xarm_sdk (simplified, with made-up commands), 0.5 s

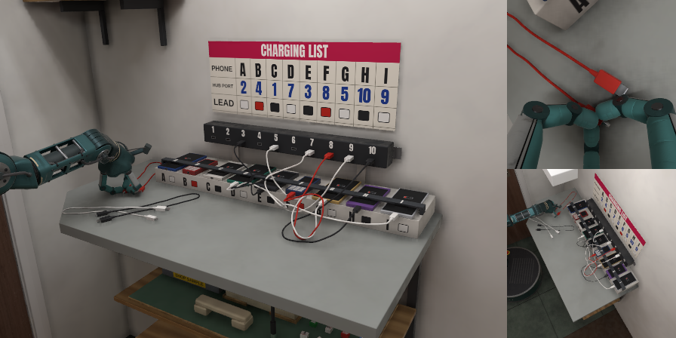R 442 263 4, 25 33 -91, -54 -74 -41, 5, tips 0 -1 131, 13 7 136, -14 8 136. Base. Camera 146 -1018 491, 46 82 -33, 87 -50 -3
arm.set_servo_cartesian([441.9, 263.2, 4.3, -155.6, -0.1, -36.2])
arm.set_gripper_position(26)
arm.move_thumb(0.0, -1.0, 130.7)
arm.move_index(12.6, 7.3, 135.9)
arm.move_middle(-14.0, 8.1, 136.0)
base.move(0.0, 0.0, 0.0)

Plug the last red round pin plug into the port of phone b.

arm.set_servo_cartesian([424.7, 267.1, 8.6, -155.8, -0.3, -5.2])
arm.set_gripper_position(0)
arm.move_thumb(0.0, -0.2, 130.0)
arm.move_index(0.8, 0.4, 127.2)
arm.move_middle(-2.1, 1.1, 127.4)
